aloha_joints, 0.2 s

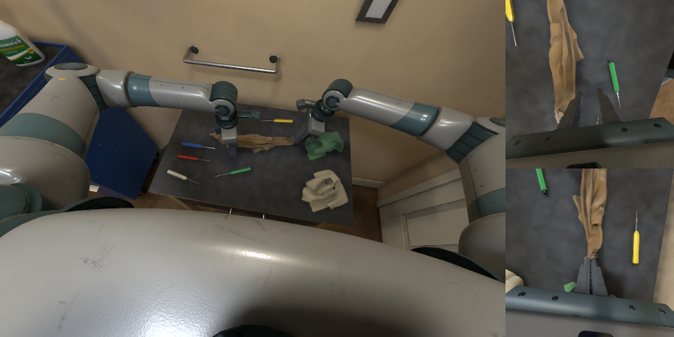R joints 64 35 -86 100 73 -68 -26, 570 -104 812, 0 26 -97, 100 0 0, 2. L joints 67 37 -93 119 65 -84 9, 475 143 834, 1 0 -100, -96 -26 -1, 34. Torso joints 768. Base. Camera 116 9 1470, 41 6 -91, 15 -99 0
[1.175, 0.646, -1.629, 2.078, 1.137, -1.471, 0.159, 0.27, 1.111, 0.618, -1.509, 1.747, 1.277, -1.195, -0.453, 0.02, 0.768, 0.000, 0.000, 0.000]

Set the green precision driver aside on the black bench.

[1.127, 0.559, -1.625, 2.140, 1.097, -1.535, 0.409, 0.27, 1.111, 0.618, -1.509, 1.747, 1.277, -1.195, -0.454, 0.03, 0.768, 0.000, 0.000, 0.000]
